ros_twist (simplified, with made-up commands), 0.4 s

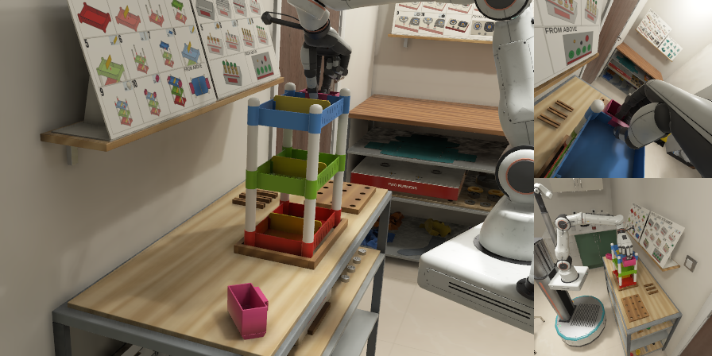R 625 16 375, 4 -8 -100, 36 -93 9, 9, tips 22 50 176, 34 80 178, 8 81 178, -15 61 80, -31 60 72. Base. Camera -405 1245 667, 66 -68 -31, -71 -71 3

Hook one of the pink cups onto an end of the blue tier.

twist: {linear: {x: 0.001, y: -0.001, z: 0.089}, angular: {x: 0.00, y: 0.00, z: 0.00}}
gripper: {position: 0.022}
thumb: {thumb_x: 0.000, thumb_y: -0.019, thumb_z: 0.002}
index: {index_x: 0.000, index_y: 0.020, index_z: 0.001}
middle: {middle_x: 0.000, middle_y: 0.017, middle_z: 0.000}
ring: {ring_x: 0.001, ring_y: -0.007, ring_z: 0.010}
little: {little_x: 0.000, little_y: -0.006, little_z: 0.009}
cmd_vel: {linear: {x: 0.000, y: 0.000}, angular: {z: 0.000}}
